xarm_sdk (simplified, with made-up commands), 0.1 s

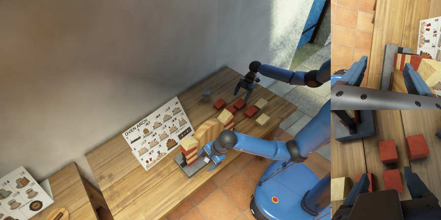R 574 -66 129, 8 48 -87, 98 -20 -1, 78. L 438 516 242, 33 27 -91, 93 -25 26, 78. Base. Camera 144 890 1194, 54 -39 -74, -72 -68 -16
right.set_servo_cartesian([573.5, -66.4, 129.2, -179.1, -29.0, 78.3])
right.set_gripper_position(708)
left.set_servo_cartesian([438.1, 516.2, 242.4, 163.9, -19.5, 80.7])
left.set_gripper_position(708)
base.move(0.0, 0.0, 0.0)

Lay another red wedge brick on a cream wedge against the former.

right.set_servo_cartesian([574.8, -96.4, 99.8, -179.9, -29.6, 78.1])
left.set_servo_cartesian([438.2, 516.2, 242.3, 163.9, -19.5, 80.7])
